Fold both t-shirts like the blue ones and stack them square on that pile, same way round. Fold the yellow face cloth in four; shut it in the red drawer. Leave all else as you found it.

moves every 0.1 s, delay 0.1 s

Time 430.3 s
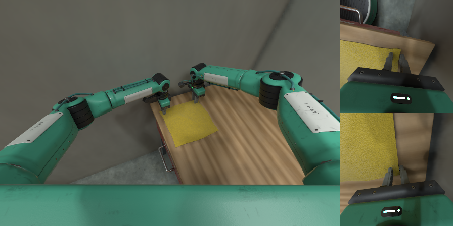C555 R539677399503600495461505592017e585583331 L490677379503600494461506592016e420603322 E500554

R502502496500500500494 L501502496500500500495
R502502495 L501501495
R502502495500500500495 L501502495500500500495
R502501496 L501502496
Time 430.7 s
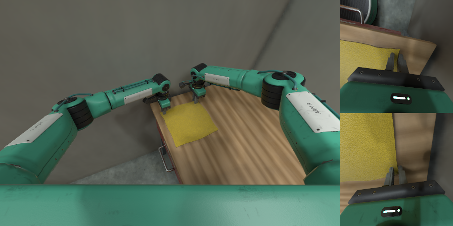C555 R540677398502600495461505592010e586583330 L491677378503600495461506592009e419604322 E500554

R502502496500500500495 L500502496
R501502496500500500495 L500502497
R501502497
hold
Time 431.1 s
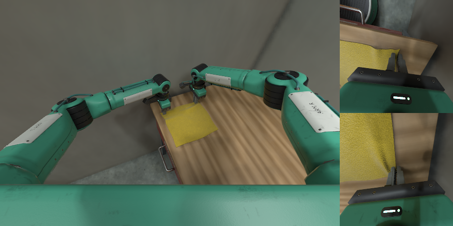C555 R540677397502600496461505592005e587582330 L491677378503600495461506592009e419604322 E500554

hold
hold
R500501498499500500490
hold
R500502499
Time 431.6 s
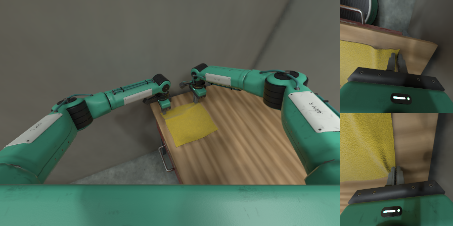C555 R540677397502600495461506592004e587582330 L491677378503600495461506592009e419604322 E500554

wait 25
L500503498
L500502498
hold
hold
hold
hold
hold
hold
hold
hold
hold
hold
hold
hold
hold
hold
hold
hold
hold
hold
R501499498501500500500 L500501498501500501500
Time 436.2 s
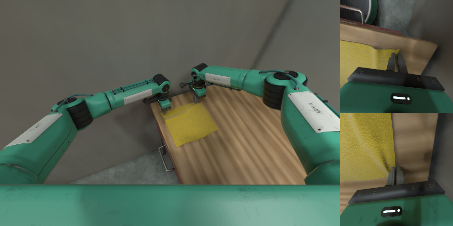C555 R540677397502600495461506592004e587583330 L491677378503600495461506592009e419604322 E500554

R501497498502500500500 L500498497
R501494497502500500500 L500495496501500501500
R501491496502500501500 L501492496502500501500
R501490496502500501500 L501490497503500501495
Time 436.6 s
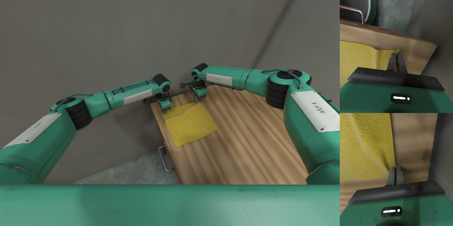C555 R540675396502600497461504592003e591580329 L491675377501600496461504592007e418603322 E500554

R501490497502500501500 L501490497503500501500
R501492498502500501500 L500492497
R500494498 L500494498501500501500
R500496499501500500500
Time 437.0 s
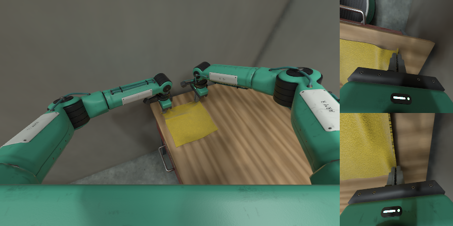C555 R541672395500600500460500592003e594579329 L491672376500600500461501592003e417602322 E500554

R500498499
hold
hold
R501497498501500500500 L500497498501500500500
R501495497 L500495497
